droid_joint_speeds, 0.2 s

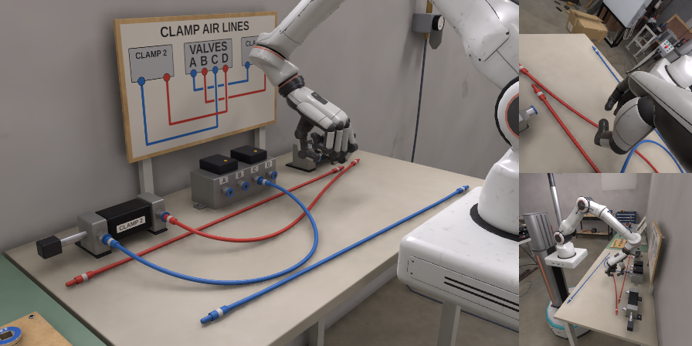R joints 6 40 87 -48 103 126, 555 -135 74, 2 0 -100, -93 -37 -2, 10, tips 24 44 155, 25 90 157, 9 62 105, -14 57 94, -30 55 85. Torso joints 522. Base. Camera -125 802 473, 65 -68 -34, -72 -69 -1

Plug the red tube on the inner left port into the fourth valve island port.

[0.09, 0.24, -0.20, 0.01, 0.12, 0.01, 0.92, 0.000, 0.000, 0.000, 0.000, 0.000, 0.000, 0.000, 0.000, 0.000, 0.000, 0.000, 0.000, 0.000, 0.000, 0.000, 0.000, 0.000, 0.000, 0.00]
